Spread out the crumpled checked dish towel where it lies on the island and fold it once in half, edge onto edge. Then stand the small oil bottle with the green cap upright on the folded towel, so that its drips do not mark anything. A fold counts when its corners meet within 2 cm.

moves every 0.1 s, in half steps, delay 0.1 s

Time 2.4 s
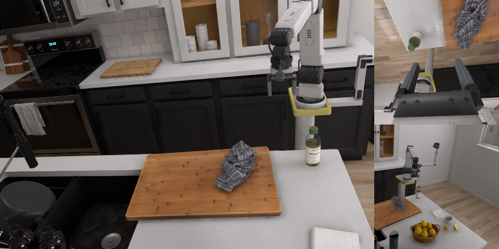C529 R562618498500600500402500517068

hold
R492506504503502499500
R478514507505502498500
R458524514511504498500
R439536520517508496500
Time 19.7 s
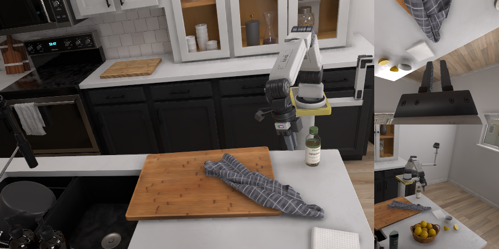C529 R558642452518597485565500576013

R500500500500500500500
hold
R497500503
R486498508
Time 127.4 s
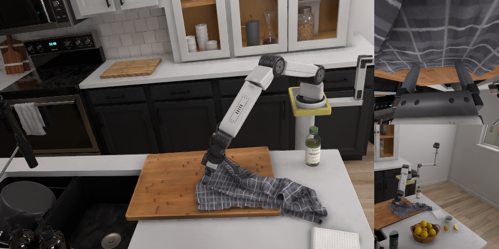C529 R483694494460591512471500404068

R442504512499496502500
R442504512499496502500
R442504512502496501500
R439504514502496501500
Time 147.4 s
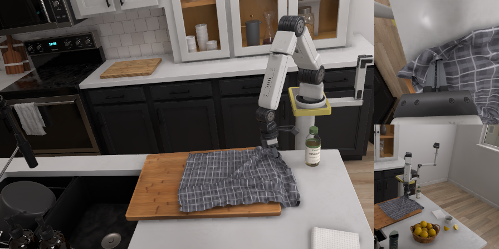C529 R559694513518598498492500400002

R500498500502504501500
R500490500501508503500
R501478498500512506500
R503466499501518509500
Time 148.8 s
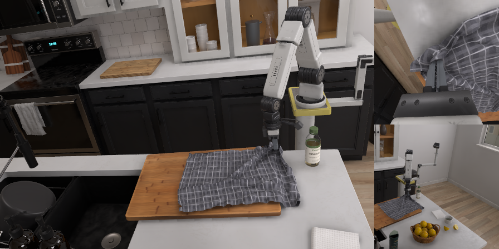C529 R559684513508600497474500403002

R510494502503532493500
R515492501504542489500
R517490500506552485500
R518490498507560486500
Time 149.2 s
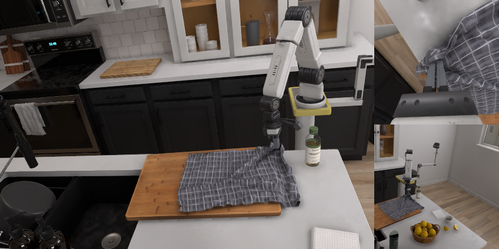C529 R562683513514599497454504411002

R522494500508562484500
R523498500507562481500
R526502499508562478500
R530508499511560476500
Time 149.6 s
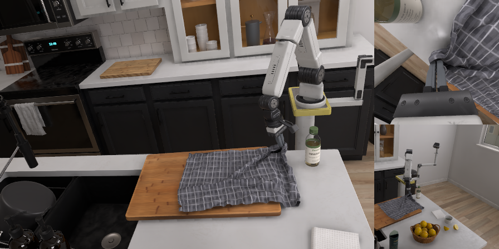C529 R566682513524597494421516441002

R532514501512556474500
R530520500510554474500
R525522501508546478500
R522526500506536483500
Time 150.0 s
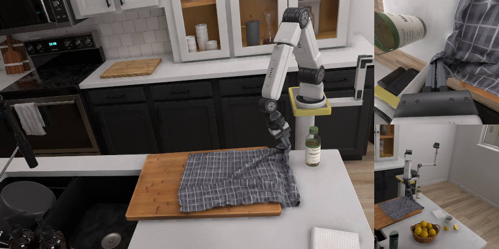C529 R572685513538592488408535480002

R519534501507528486500
R517542500507522488500
R513538500506518489500
R510530502505514491500
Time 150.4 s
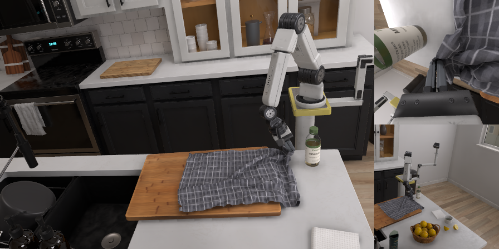C529 R577692513545588484411546503002

R506516500
hold
R500500500
R500500500500500500500
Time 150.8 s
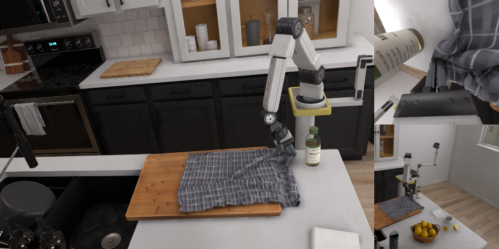C529 R578696513547587483413549509002

R500500500500500500517
R500504500
R499506502
R496494500
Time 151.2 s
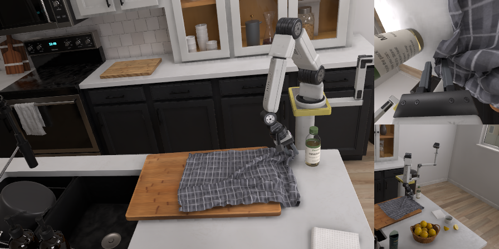C529 R578696513547587483413549510019

R491476501501500503500
R484458503502500507500
R474448501505500510507
R456442492506502517500
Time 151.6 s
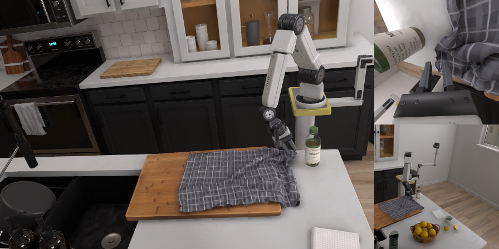C529 R576690514544588484412546510019

R440440484510504525507
R431440479511504528500
R431442479511502528503
R439448481511502523500
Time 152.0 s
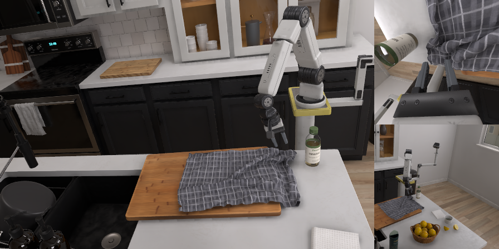C529 R561676510525596490405526515033

R450458486508502520500
R464470489505502515500
R478480492505500510500
R489490496
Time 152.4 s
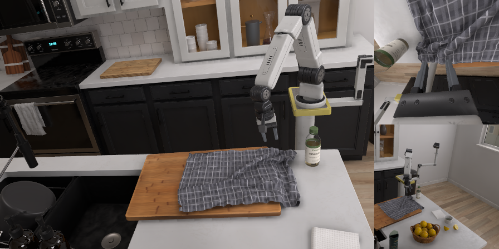C529 R553669507514599494403515517033

hold
hold
R500500500
R501500498500498500503
R500500489499488502500
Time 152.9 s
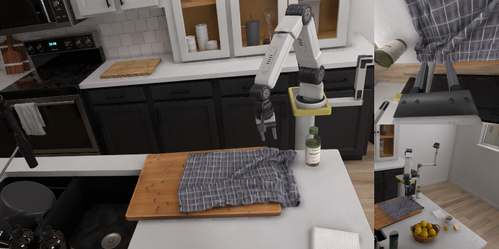C529 R552668507513599495402514517035

R501500479499474504503
R500500466499456504500
R500500453498440506504
R501502441497426509500
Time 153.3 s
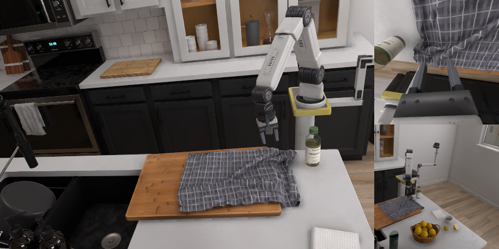C529 R552668501512599497401511493042

R501502434496416511503
R501504430498412512500
R502506430498410510503
R504510431497410507500
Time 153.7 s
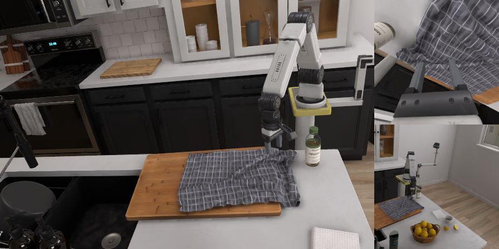C529 R552669487504600500423504436048

R505514429495412507500
R508520428496410505500
R511524430499410502500
R515528431500410500500
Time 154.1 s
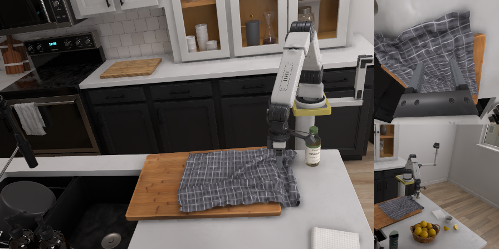C529 R554673470500600500487500401048

R514530433500412500503
R514530439500422500500
R511526448498434499500
R510518463498450499500
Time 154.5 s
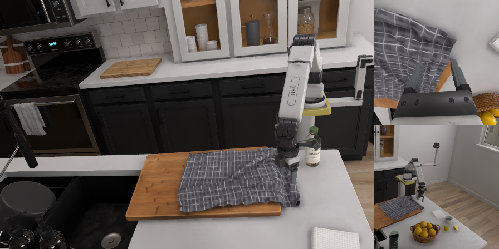C529 R557678458500600500539500408051

R505512476500468500500
R502506488500484500500
hold
hold
